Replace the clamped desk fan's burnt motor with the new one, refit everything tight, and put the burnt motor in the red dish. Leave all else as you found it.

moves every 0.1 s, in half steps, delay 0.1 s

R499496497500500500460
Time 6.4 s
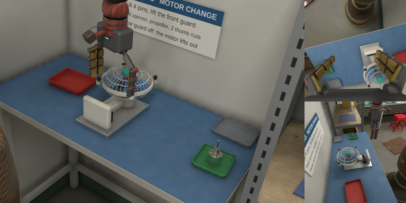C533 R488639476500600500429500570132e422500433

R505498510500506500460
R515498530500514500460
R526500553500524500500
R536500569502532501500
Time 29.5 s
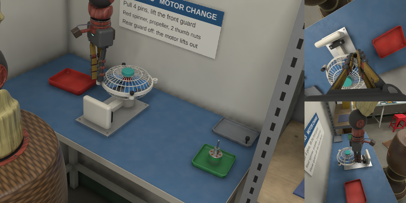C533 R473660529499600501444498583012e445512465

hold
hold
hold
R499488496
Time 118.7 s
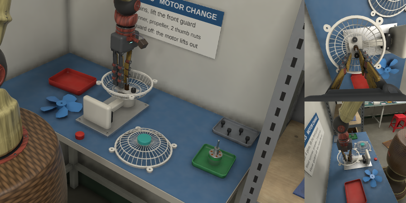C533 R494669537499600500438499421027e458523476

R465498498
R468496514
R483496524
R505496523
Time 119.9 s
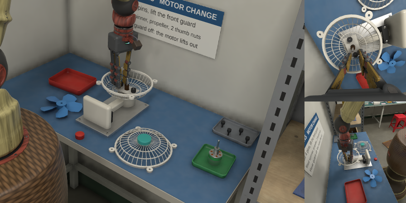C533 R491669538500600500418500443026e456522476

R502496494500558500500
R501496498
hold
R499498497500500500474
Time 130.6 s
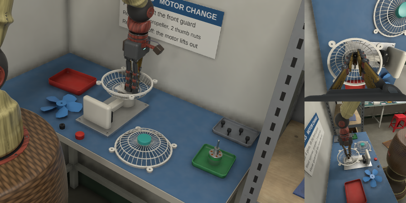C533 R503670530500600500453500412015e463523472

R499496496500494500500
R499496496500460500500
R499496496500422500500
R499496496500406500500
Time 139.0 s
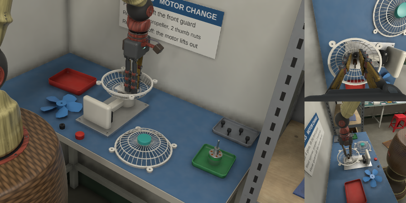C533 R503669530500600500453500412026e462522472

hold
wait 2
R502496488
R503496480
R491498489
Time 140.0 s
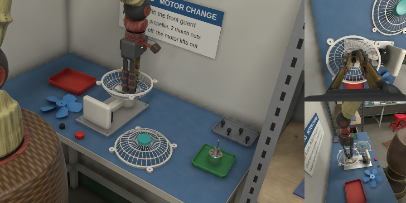C533 R501669531500600500453500412026e461522472

R547498480
R531496470
R496496473
R472496488
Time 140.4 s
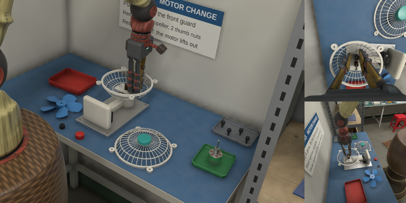C533 R506669529500600500453500412026e464523471

R468494508
R473496523
R490498528
R523498506
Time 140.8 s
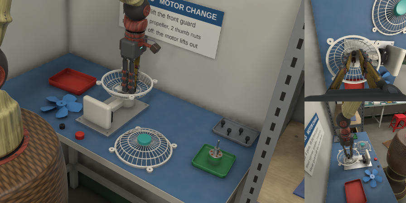C533 R500669531500600500453500412026e460522472

R547498480
R531496470
R496496473
R472496488
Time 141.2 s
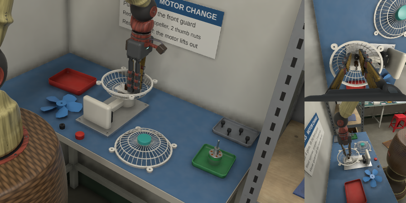C533 R506669529499600500453500412026e464523471

R468494508
R475496523
R491498527
R523498506
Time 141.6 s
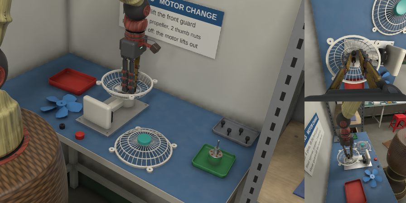C533 R500669531500600500453500412026e461522472

R546498482
R528496480
R493496489
R480496497
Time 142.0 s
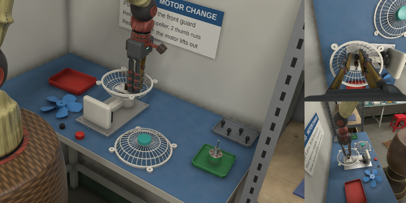C533 R506669530499600500453500412026e464523472

hold
hold
R501496496500500500474
R501496496
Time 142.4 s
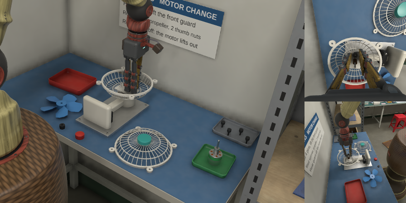C533 R503669530500600500453500412026e462522472

hold
hold
hold
hold
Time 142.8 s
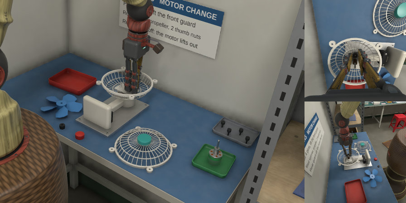C533 R503669530500600500453500412018e462522472

hold
hold
hold
hold
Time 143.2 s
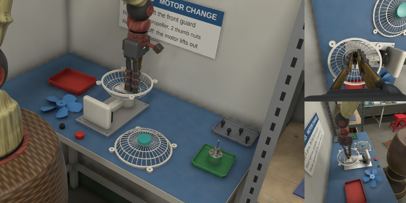C533 R503669530500600500453500412014e462522472

hold
R501494496
R501492496502494501500
R499492496502460501500
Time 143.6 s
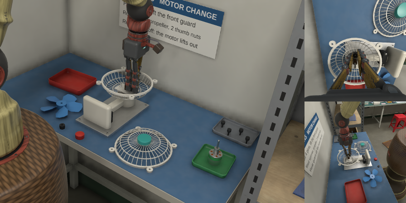C533 R503669530500600500453500412014e462522472

R499494497500422500500
R499496497500404500500
R501498498500410500500
R501498498500444500500
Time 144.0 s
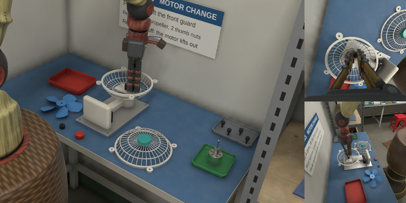C533 R503668530500600500499500400014e462522471

R499496497500480500500
hold
hold
R501476496
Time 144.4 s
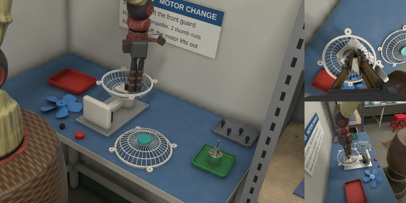C533 R503668530500600500524500403014e462522471

R501454496
R497436490
R491436478500504500500
R481456451500514500500
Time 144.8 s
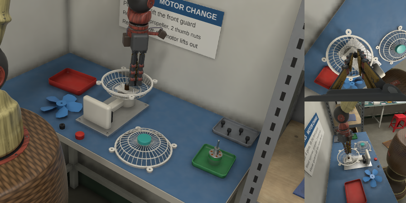C533 R503660529500600500524500403014e459518468

R468482426499522502500
R460498408499528502500
R458502401500530500500
R456506399498530499500
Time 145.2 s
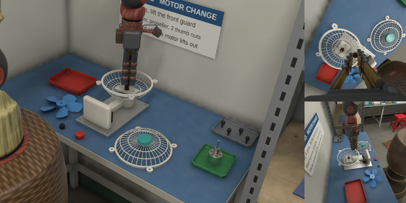C533 R497655515500600501509501400014e453510457

R456504399497530501500
R456504399497530501500
R456506400497530501500
R457508403497530501500
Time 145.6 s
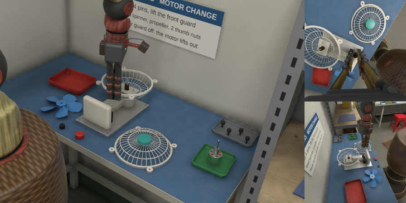C533 R487657494500600501486501401014e446505444

R463512411500528500500
R472532433500518500500
R484552461497510501500
R493570483
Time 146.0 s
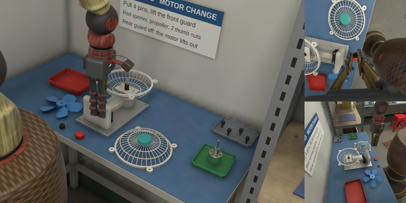C533 R479661476500600502468502405014e442503436

R499580496
R499582497501500498500
R498576495
R498556495
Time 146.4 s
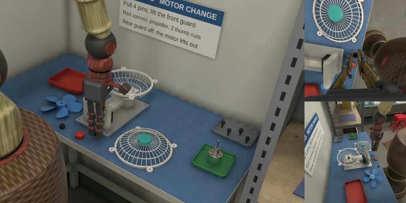C533 R479678474499600499465499406014e453512447

R499534497
R501514498
hold
hold
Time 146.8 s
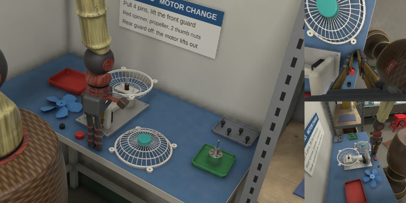C533 R478688474500600500465500406014e458519452

hold
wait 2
R500496500
hold
hold
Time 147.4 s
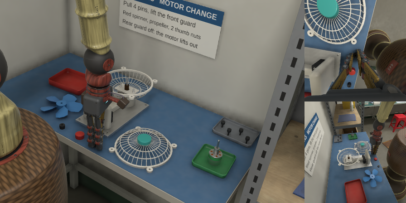C533 R479688474500600500465500406014e458519452

hold
R499498497500500500512
hold
hold
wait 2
